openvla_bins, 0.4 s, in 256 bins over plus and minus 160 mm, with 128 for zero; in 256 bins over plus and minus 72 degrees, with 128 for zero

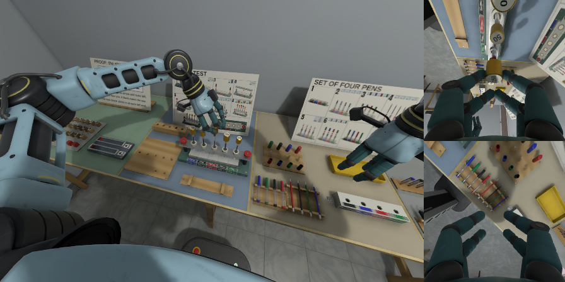R 356 63 350, 0 64 77, 82 -44 36, 30, tips 19 -23 131, 19 23 131, -19 24 131, -19 -23 131. L 23 -56 490, 50 62 60, 17 -75 63, 22, tips 18 18 131, 19 -20 131, -19 -6 128, -19 7 127. Base. Head 15 50. Camera 567, 0 -64 -77

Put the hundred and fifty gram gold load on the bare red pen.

128 128 128 128 128 128 69 128 128 128 128 128 128 128 128 128 128 128 128 129 140 144 128 128 128 18 128 130 129 128 125 129 128 124 129 128 132 129 128 128 128 128 128
